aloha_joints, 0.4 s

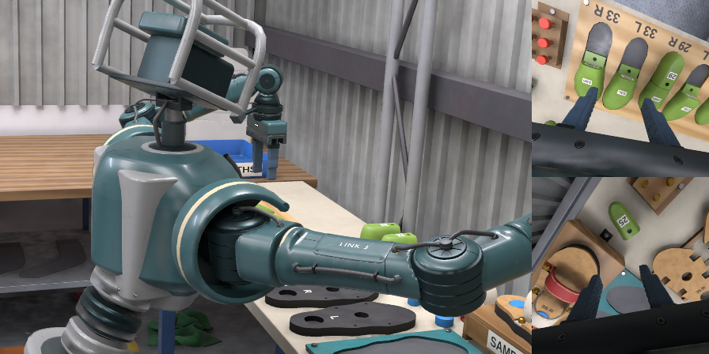R joints 98 60 -78 66 87 -110 -133, 501 -480 148, -1 2 -100, -67 -74 -1, 52. L joints 103 73 -78 103 99 -112 32, 400 390 170, 1 0 -100, 0 100 0, 60. Torso joints 255. Base. Camera -466 -1293 633, 45 86 -24, 89 -45 5
[1.802, 1.277, -1.368, 1.798, 1.736, -1.959, 0.563, 0.55, 1.710, 1.052, -1.355, 1.146, 1.512, -1.916, -2.315, 0.47, 0.255, 0.000, 0.000, 0.000]

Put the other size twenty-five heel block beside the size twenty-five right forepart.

[1.802, 1.277, -1.368, 1.798, 1.736, -1.960, 0.563, 0.55, 1.623, 0.974, -1.369, 0.848, 1.439, -1.773, -2.877, 0.47, 0.255, 0.000, 0.000, 0.000]
